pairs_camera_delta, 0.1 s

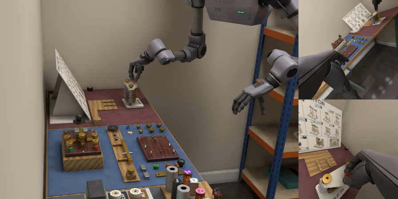R -81 -110 1965, -18 94 28, -69 -32 64, 11, tips 14 33 124, 21 57 125, 5 59 125, -12 43 56, -28 40 51. L 401 46 1487, -10 93 34, 99 10 3, 96, tips 15 12 123, 26 -105 124, 5 -106 125, -16 -106 122, -40 -102 103. Base. Camera 721, 5 -94 -34

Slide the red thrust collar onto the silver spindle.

R: position x=+0 y=+0 z=+0 grip=-11 thumb thumb_x=+1 thumb_y=+7 thumb_z=-2 index index_x=+0 index_y=-3 index_z=-1 middle middle_x=+0 middle_y=-4 middle_z=-2 ring ring_x=+0 ring_y=+1 ring_z=+0 little little_x=+0 little_y=+0 little_z=+0 | L: position x=+0 y=+0 z=+0 | base forward=+0 left=+0 turn_left=+0.0
